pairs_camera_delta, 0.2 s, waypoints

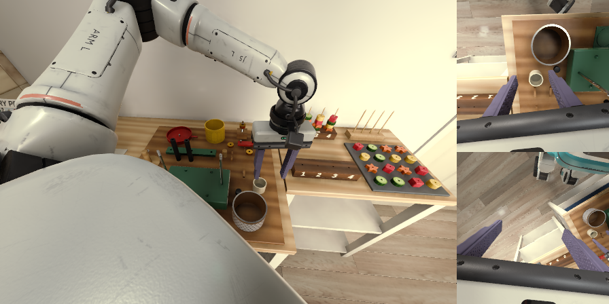R 312 101 37, 0 71 71, -69 -51 51, 128. L 119 61 476, -1 71 70, -100 2 -3, 65. Base. Head 46 45. Camera 550, 0 -71 -71

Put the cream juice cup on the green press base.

R: position x=+0 y=+0 z=+0 | L: position x=-1 y=+14 z=+47 rotation rx=+0.0 ry=-3.9 rz=-4.6 | base forward=+0 left=+0 turn_left=+0.0 | head pan=+0.0 tilt=-0.1
